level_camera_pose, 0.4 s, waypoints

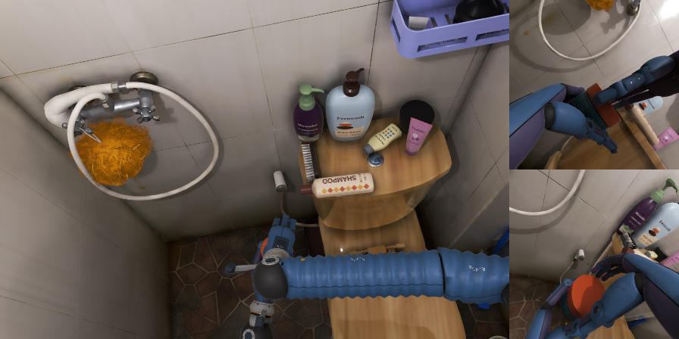R -111 1144 321, -13 99 8, 27 -5 96, 102, tips 15 -17 141, 23 100 142, 6 100 142, -10 101 137. L -75 1182 325, 76 -23 61, 62 -1 -78, 70, tips 15 -1 145, 23 -89 142, 6 -82 142, -11 -84 138. Camera 1859, -13 89 43, 99 14 0
R472786330487599508527495596102t500500500i500500500m500500500r500500500 L481796331576477561562499422070t500500500i500500500m500500500r500500500

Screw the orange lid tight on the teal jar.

R472788329456589511492484598103 L481796331576476560562500422055t501476502i499521499m500512497r500507499
